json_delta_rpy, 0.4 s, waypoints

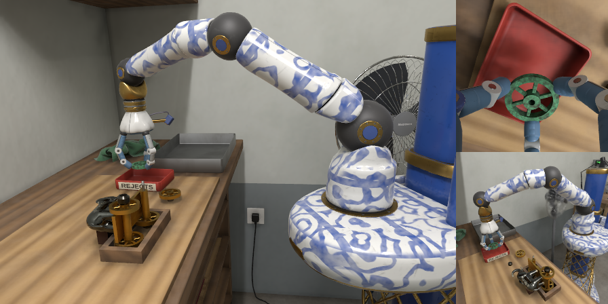R 522 -356 84, 0 2 -100, 47 88 1, 49, tips 0 -33 146, 28 16 146, -28 16 146. Base. Camera 512 614 378, -24 -93 -28, -97 26 -3

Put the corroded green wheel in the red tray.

{"arm": {"position": {"x": -3.2, "y": 1.4, "z": -39.3}, "rotation": {"roll": -0.4, "pitch": -0.3, "yaw": 0.2}, "grip": 0.24, "thumb": {"thumb_x": 0.0, "thumb_y": 7.0, "thumb_z": -2.0}, "index": {"index_x": -8.0, "index_y": -6.0, "index_z": -2.0}, "middle": {"middle_x": 9.0, "middle_y": -5.0, "middle_z": -2.0}}}
